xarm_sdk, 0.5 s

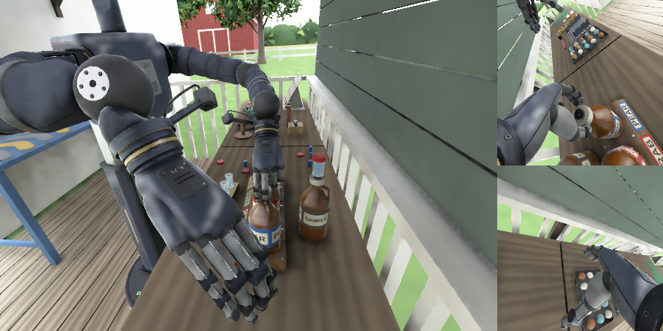R 631 -440 347, 0 0 -100, 95 -30 0, 96, tips 15 -26 115, 21 120 115, 4 120 116, -13 121 113, -28 116 93. L 572 -134 235, 0 1 -100, -33 95 1, 50, tips 15 -14 124, 24 -79 125, 7 -79 125, -10 -40 66, -22 -39 59. Base. Camera 752 -597 583, -37 80 -48, 92 39 -6
right.set_servo_cartesian([630.6, -440.1, 347.2, 179.9, -0.2, 72.5])
right.set_gripper_position(850)
right.move_thumb(14.7, -25.9, 115.0)
right.move_index(21.2, 120.1, 115.0)
right.move_middle(3.9, 120.2, 116.5)
right.move_ring(-12.6, 121.0, 112.9)
right.move_little(-28.1, 116.0, 93.3)
left.set_servo_cartesian([572.4, -133.7, 235.0, 179.7, 0.4, -161.0])
left.set_gripper_position(441)
left.move_thumb(14.5, -14.3, 124.2)
left.move_index(23.7, -78.9, 125.2)
left.move_middle(6.5, -79.3, 125.4)
left.move_ring(-9.9, -40.0, 65.6)
left.move_little(-21.7, -38.9, 59.2)
base.move(0.0, 0.0, 0.0)

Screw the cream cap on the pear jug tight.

right.set_servo_cartesian([630.7, -440.5, 347.0, 179.9, -0.2, 72.5])
right.move_thumb(14.7, -26.1, 114.9)
right.move_middle(3.9, 120.2, 116.4)
right.move_ring(-12.6, 121.2, 112.9)
right.move_little(-28.3, 117.4, 92.5)
left.set_servo_cartesian([571.6, -135.0, 234.6, 179.9, -0.2, -112.7])
left.set_gripper_position(440)
left.move_thumb(14.5, -14.8, 124.0)
left.move_index(24.2, -79.1, 125.6)
left.move_middle(6.5, -78.9, 125.5)
left.move_ring(-9.9, -40.0, 65.8)
left.move_little(-21.5, -39.0, 59.3)
